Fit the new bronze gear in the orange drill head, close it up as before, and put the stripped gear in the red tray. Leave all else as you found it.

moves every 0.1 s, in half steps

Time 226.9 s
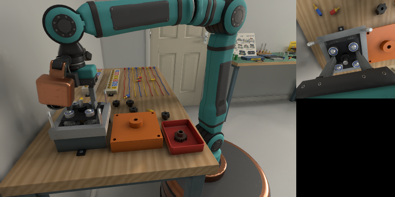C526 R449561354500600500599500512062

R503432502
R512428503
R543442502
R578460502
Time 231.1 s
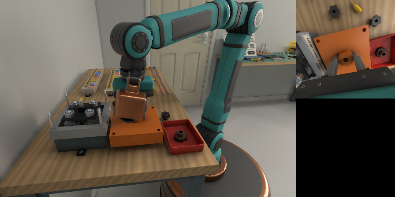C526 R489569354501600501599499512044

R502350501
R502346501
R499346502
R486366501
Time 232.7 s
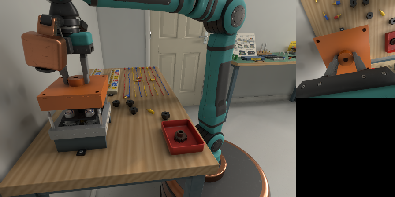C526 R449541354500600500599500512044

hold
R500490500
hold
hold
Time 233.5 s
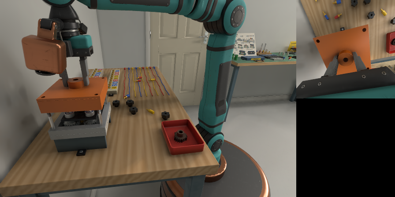C526 R449543354500600500599500512044

R503524502
R503534502
R503542502
R503544502
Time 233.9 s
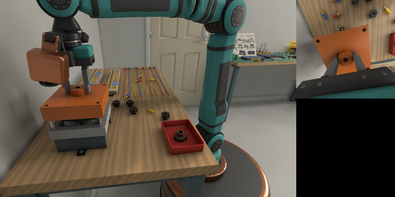C526 R449549354500600500599500512044

R503538502
R503528502
R503520502
R502514501
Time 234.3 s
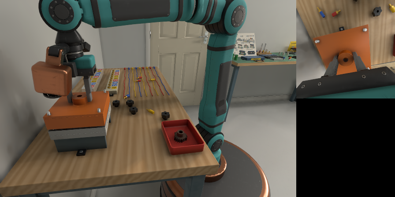C526 R449556354500600500599500512044

hold
R502498501
hold
hold
R502490501
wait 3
R503498502500500500514
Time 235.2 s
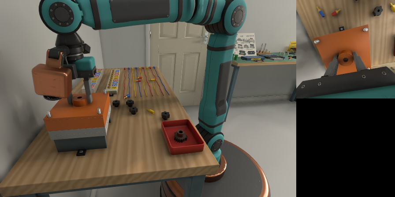C526 R449556354500600500599500512044

hold
hold
hold
R502490501
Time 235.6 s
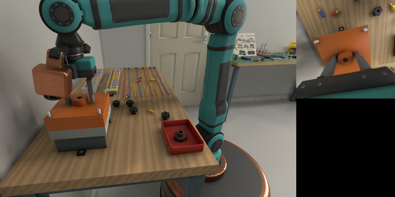C526 R449556354500600500599500512058

R503470502
R507442504
R518414509
R539408516
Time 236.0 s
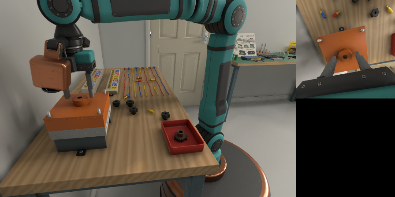C526 R449550354500600500599500512058

R571436526
R602480535
R622524542
R631552545
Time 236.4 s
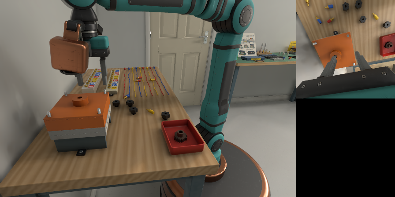C526 R461544358500600500599500512058

R633568546
R635572547
R636574549
R636574549
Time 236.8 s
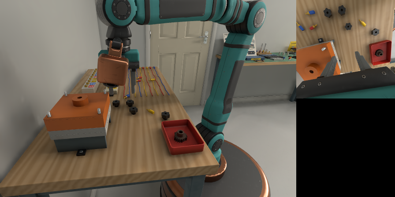C526 R479553364500600500599500512058

R636576549
R635576547
R634574545
R624568541
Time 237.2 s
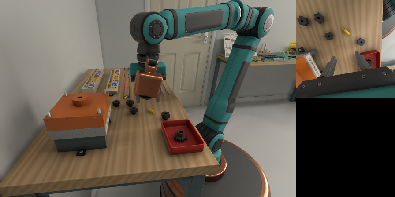C526 R502567372500600500599500512058

R602556535
R575540526
R545524515
hold
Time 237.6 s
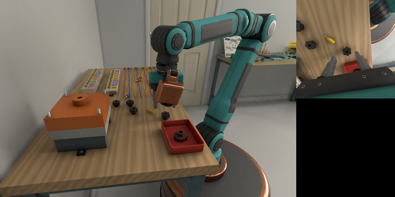C526 R515574377500600500599500512058

hold
hold
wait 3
R499498497
hold
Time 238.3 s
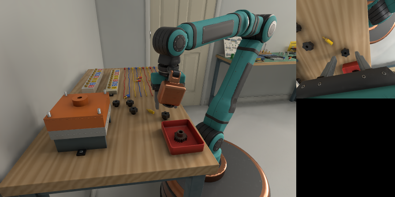C526 R516575377500600500599500512058

hold
hold
hold
R501514498500500500488
R501528498
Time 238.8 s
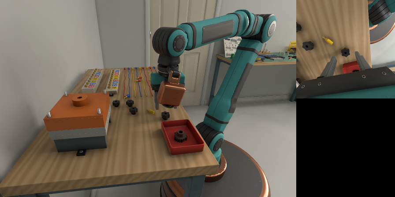C526 R516576377500600500599500512048

R501540498
R500544500
R500540500
R500534500
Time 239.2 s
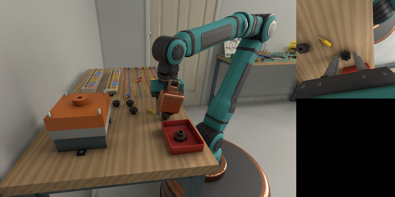C526 R516582377500600500599500512046

hold
R503512499
hold
hold
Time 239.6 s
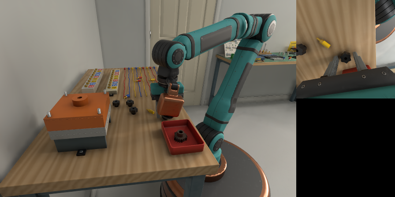C526 R516584377500600500599500512046

hold
R500498500500500500460
R500498500500500500460
R500498500500500500460
R501498498500500500490
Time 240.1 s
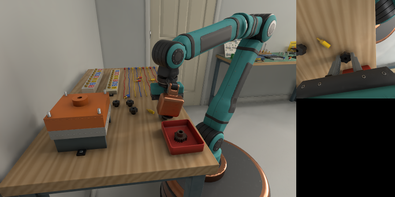C526 R516584377500600500599500512030

R501496498500500500490
R501478498500500500490
R498458496500494500500
R481438484500472500500
R458428468500446500500
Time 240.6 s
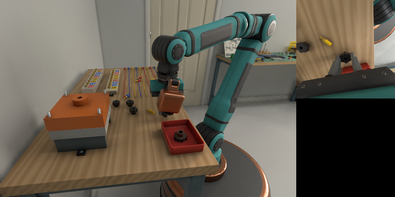C526 R515580377500600500599500515030

R431424447500420500500
R411424431500404500500
R396426420500396500500
R390428416500392500500
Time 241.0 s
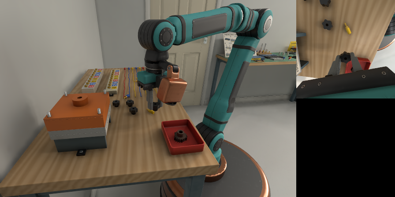C526 R504568368500600500583500556030

R388428415500392500500
R388428415500392500500
R389428413500392500500
R389430413499392502500
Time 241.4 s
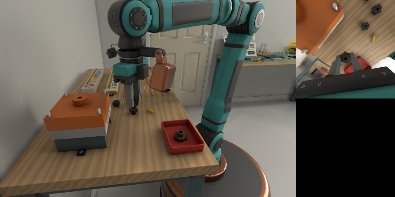C526 R486557355501600500539500592030

R391434417499390502500
R397444423499392502500
R420466439499408502500
R446486458500428500500
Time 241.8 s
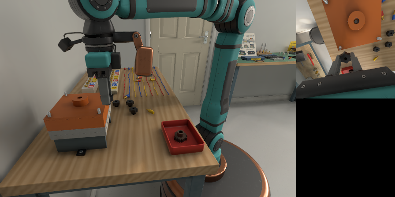C526 R470549342500600500484500599030

R471498478500454500500
R489500491
R497500498
R500498500499498502500
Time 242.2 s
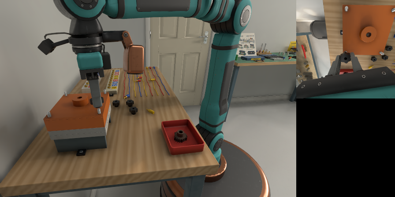C526 R466549339501600500465500594030

hold
hold
R503504502
R505510503
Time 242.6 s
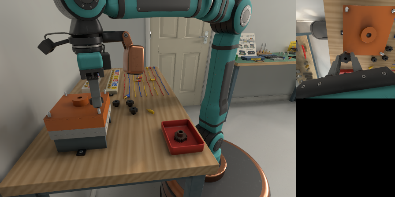C526 R466549339500600500465500594030

R505516503
R504516505
R502516504
R502514501500508500500
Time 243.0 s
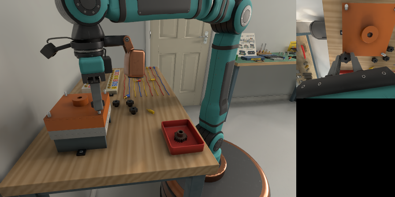C526 R467552340500600500465500594030

R502510501500546500500
R502504501500590500500
R502500501500628500500
R502500501500646500500
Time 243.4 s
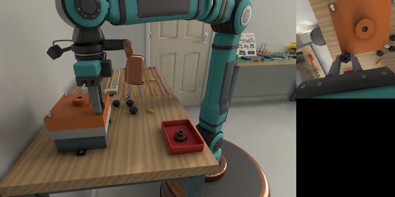C526 R467553340500600500498500600030

R502500501500654500500
R502500501500656500500
R502502501500658500500
R502502501500658500500
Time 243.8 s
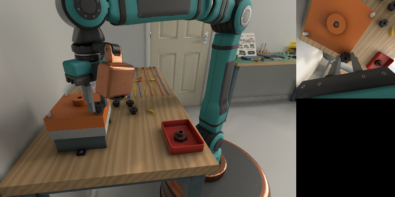C526 R467553340500600500563500577030

R502502501500658500500
R502502501500658500500
R502502501500658500500
R502502501500658500500
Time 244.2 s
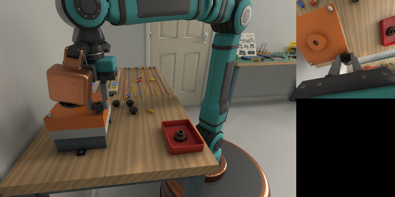C526 R466553340500600500600500496030

R502502501500658500500
R502502501500658500500
R502502501500658500500
R502502501500658500500
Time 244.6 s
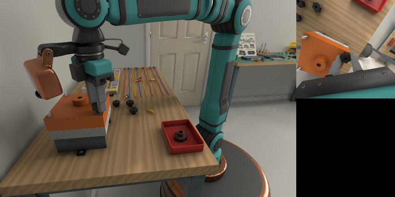C526 R466553340500600500572500431030

R502502501500656500500
R502502501500656500500
R502502501500658500500
R502502501500658500500
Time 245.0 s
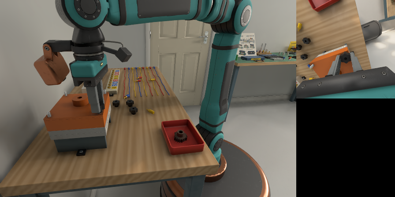C526 R466553340500600500489500401030

R502502501500658500500
R502502501500658500500
R503502499500658500500
R503502499500658500500
